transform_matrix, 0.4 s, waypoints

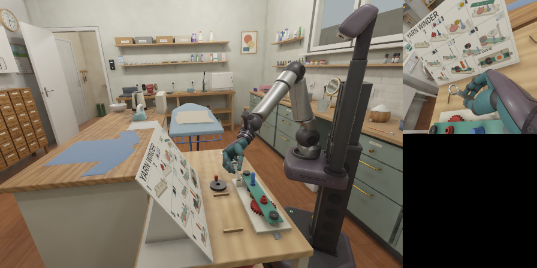R 304 504 114, -44 77 -47, 90 34 -29, 6, tips 14 37 124, 24 57 126, 5 58 125, -10 43 56, -22 42 50. Base. Camera 132 1104 469, 43 -84 -33, -90 -44 -4
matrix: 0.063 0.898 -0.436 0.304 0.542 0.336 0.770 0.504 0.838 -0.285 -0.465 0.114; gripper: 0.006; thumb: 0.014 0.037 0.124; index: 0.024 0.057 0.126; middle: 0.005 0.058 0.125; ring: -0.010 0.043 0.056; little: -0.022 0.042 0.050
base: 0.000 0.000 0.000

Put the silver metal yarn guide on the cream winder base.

matrix: 0.063 0.898 -0.436 0.307 0.536 0.338 0.774 0.508 0.842 -0.282 -0.460 0.108; gripper: 0.000; thumb: 0.019 0.068 0.110; index: 0.020 0.041 0.119; middle: 0.005 0.043 0.117; little: -0.021 0.041 0.051
